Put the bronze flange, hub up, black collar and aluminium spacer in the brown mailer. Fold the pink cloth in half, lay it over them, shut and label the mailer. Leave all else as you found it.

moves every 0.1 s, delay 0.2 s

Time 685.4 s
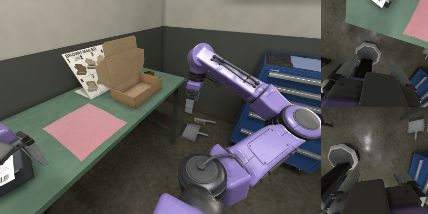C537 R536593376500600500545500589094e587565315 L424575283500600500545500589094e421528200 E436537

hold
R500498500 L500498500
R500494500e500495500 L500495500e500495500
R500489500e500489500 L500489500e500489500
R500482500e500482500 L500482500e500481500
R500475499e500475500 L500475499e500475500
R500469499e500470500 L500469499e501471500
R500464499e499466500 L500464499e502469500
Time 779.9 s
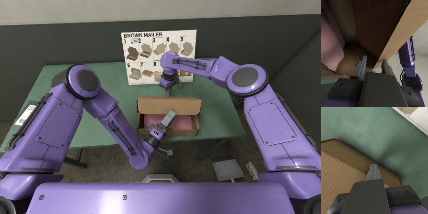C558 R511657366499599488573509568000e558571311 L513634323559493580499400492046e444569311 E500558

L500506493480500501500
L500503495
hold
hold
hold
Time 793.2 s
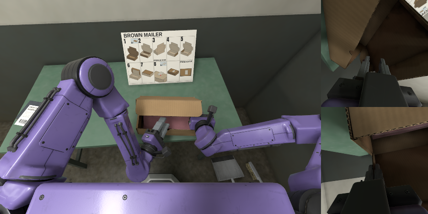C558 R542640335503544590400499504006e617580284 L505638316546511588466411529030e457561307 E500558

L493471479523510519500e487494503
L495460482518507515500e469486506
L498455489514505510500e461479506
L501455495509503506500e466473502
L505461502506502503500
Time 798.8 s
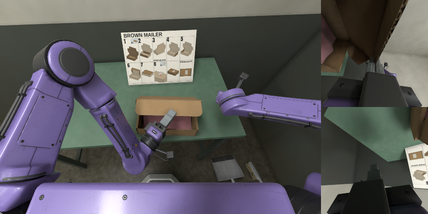C558 R575626343536572559409514538000e626564270 L512618317560491580500401489006e448551307 E500558

R430478517480486510500 L501508504520500499500e477547510
R426486511478488511500e458481543 L500508505520500499500e471548507
R424494505476490511500e454486543 L500508505520500500500e469547504
R425501499474493511500e451493542 L500508505520500500500e474542501
R426505495473494510500e448497540 L499507506519500500500
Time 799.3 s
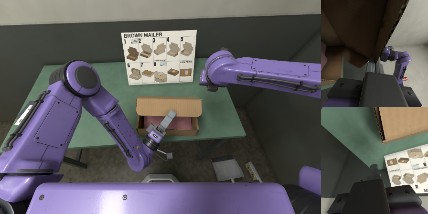C558 R551617351516589543402509519000e615553284 L513621318560471575499407465006e446566310 E500558

R430506491473495509500e448500536 L499507506519500500500
R434506487475494508500e449504532 L499507506518500500500
R441504485479494506500e455504525 L499506505514500500500
R450503484484493504500e462505519
R466504482490494503500
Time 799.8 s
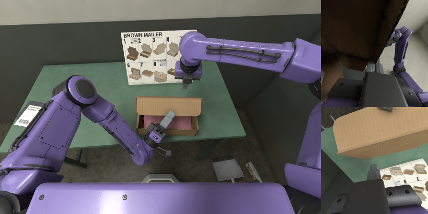C558 R524618349503599511400502509000e595551299 L513623320559453565498419442006e438580310 E500558

R481507480
R492509481
R497508484
R499506490
hold
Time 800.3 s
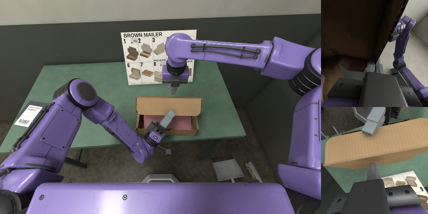C558 R513620342500600500400500503000e586552303 L513623321560449562498422438006e437583310 E500558

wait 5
R500501500
hold
hold
R500502499 L499503502494500500500
R499502498 L499505503488500500514
L499507504483500500509
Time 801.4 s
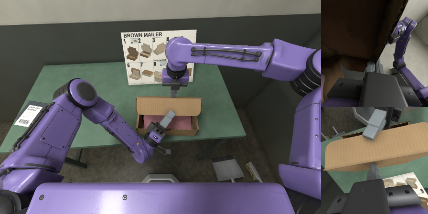C558 R513621340499600500400499503000e587553303 L513623321560449562499422438006e437583310 E500558

L500508504481500500500
R500501498 L500509504480500500506
L500510503480500500511
R500502499 L500510502480500501500
R500502498 L500510501480500501504
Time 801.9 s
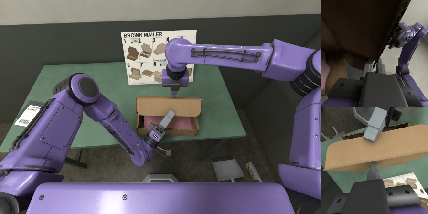C558 R513622340499600500400499503000e588553303 L513626322560463571498410455027e441578310 E500558

R500503498 L500510500480500501500
R500503496 L500511498480500501504
R500504496 L500512497480500501500
R500504496 L501511496480500501500e502483499
R500503497 L501509497485500501500e502488499
